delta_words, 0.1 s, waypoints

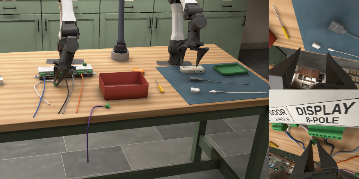R -316 745 1584, -25 86 -46, 88 40 27, 15. L 307 655 1691, 0 86 -52, 99 9 15, 75. Camera 762, 3 43 90, 100 -6 0

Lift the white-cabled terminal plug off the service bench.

R right 1 tipaway 0 close 10 L right 0
